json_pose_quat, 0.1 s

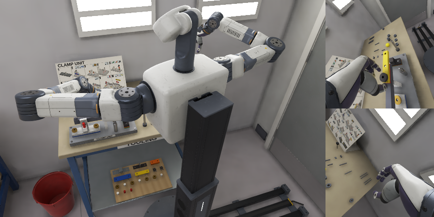R 450 -401 386, 0 -1 -100, 99 17 0, 36, tips 15 21 124, 24 72 125, 6 72 125, -10 40 66, -22 39 59. L 477 188 174, 4 -2 -100, -15 99 -2, 26, tips 16 -18 124, 15 -75 126, 6 -43 69, -10 -41 60, -22 -40 54. Base. Camera -554 495 1015, 64 -43 -63, -55 -84 2
{"right": {"position": [0.450, -0.401, 0.386], "rotation": [0.003, 0.644, 0.765, -0.002], "gripper": 0.036, "thumb": [0.015, 0.021, 0.124], "index": [0.024, 0.072, 0.125], "middle": [0.006, 0.072, 0.125], "ring": [-0.010, 0.040, 0.066], "little": [-0.022, 0.039, 0.059]}, "left": {"position": [0.477, 0.188, 0.174], "rotation": [0.020, -0.074, 0.997, -0.009], "gripper": 0.026, "thumb": [0.016, -0.018, 0.124], "index": [0.015, -0.075, 0.126], "middle": [0.006, -0.043, 0.069], "ring": [-0.010, -0.041, 0.060], "little": [-0.022, -0.040, 0.054]}, "base": [0.000, 0.000, 0.000]}

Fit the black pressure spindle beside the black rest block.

{"right": {"middle": [0.007, 0.072, 0.125], "little": [-0.021, 0.039, 0.059]}, "left": {"position": [0.477, 0.188, 0.185], "thumb": [0.016, -0.019, 0.124], "middle": [0.006, -0.043, 0.073], "ring": [-0.010, -0.041, 0.065], "little": [-0.021, -0.039, 0.059]}}
